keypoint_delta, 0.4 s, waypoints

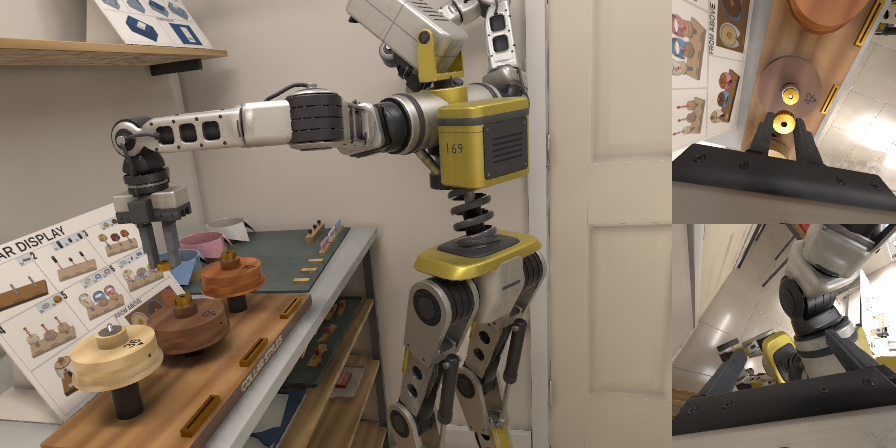R 286 74 1394, 61 64 -46, 24 -70 -67, 110. L -321 256 845, 1 100 1, 98 0 -19, 28. Base. Camera 467, -3 26 97, 99 11 0

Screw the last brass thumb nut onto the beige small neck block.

R500500500 L471493382471500510525499486
